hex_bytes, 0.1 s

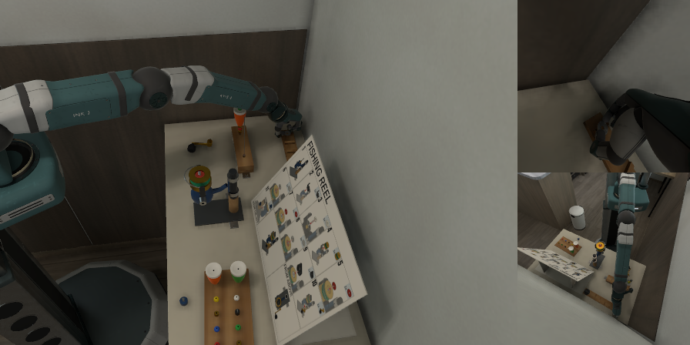R 132 962 962, -1 100 0, 86 1 51, 9, tips 17 29 107, 18 62 108, 7 44 72. Base. Camera 973, 3 77 63, 100 -4 0

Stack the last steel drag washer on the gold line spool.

8008007D7800800800FFF8008008008008008008018017E9800800800
